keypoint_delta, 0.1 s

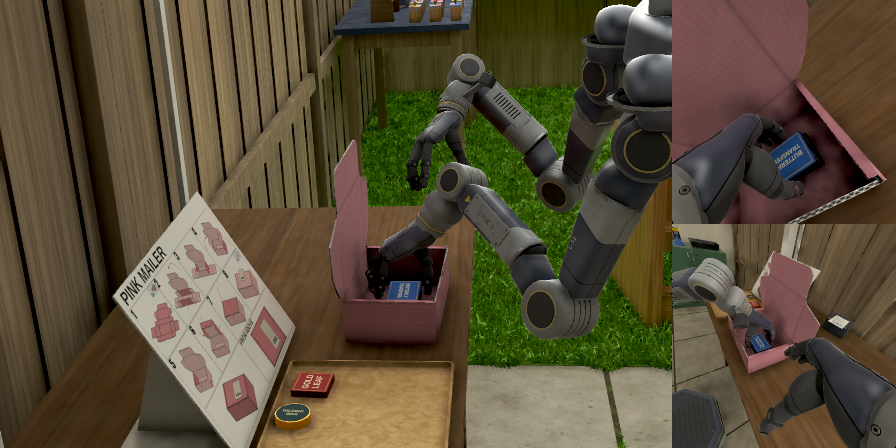R 173 642 1897, 14 90 -41, -86 -9 -50, 96, tips 15 -12 123, 21 106 124, 4 107 125, -13 107 122, -28 104 102. L 70 780 1697, 0 100 0, 98 0 -20, 71, tips 15 -4 125, 21 -90 125, 4 -90 126, -13 -90 122, -27 -88 110. Base. Camera 1595, -2 36 93, 100 7 0

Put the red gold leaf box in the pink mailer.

R500500500t501500500i500500500m500500500l500500500 L500500500504500499496500501t499500500i500500500m500500500l499496499 B500500500
